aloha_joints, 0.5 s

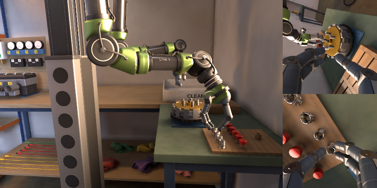R joints -20 -5 91 -33 -62 -121, 467 -138 893, 0 0 -100, -87 49 0, 16, tips 0 -16 146, 12 17 147, -12 16 147. L joints 23 -13 110 20 -108 -97, 361 174 1016, 9 -87 -48, -20 46 -87, 20, tips 0 19 146, 12 -18 146, -12 -18 147. Torso joints 810. Base. Camera 296 -873 1167, -13 97 -20, 99 12 -3
[0.400, -0.227, 1.925, 0.347, -1.892, -1.689, 0.16, 0.000, 0.019, 0.146, 0.012, -0.018, 0.146, -0.012, -0.018, 0.147, -0.347, -0.086, 1.595, -0.583, -1.085, -2.118, 0.12, 0.000, -0.016, 0.146, 0.012, 0.017, 0.147, -0.012, 0.016, 0.147, 0.810, 0.000, 0.000, 0.000]

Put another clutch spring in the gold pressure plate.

[0.400, -0.227, 1.924, 0.347, -1.892, -1.690, 0.16, 0.000, 0.020, 0.146, 0.012, -0.017, 0.146, -0.012, -0.019, 0.147, -0.347, -0.084, 1.583, -0.587, -1.075, -2.110, 0.00, 0.000, -0.006, 0.143, 0.012, 0.010, 0.146, -0.012, 0.008, 0.145, 0.810, 0.000, 0.000, 0.000]
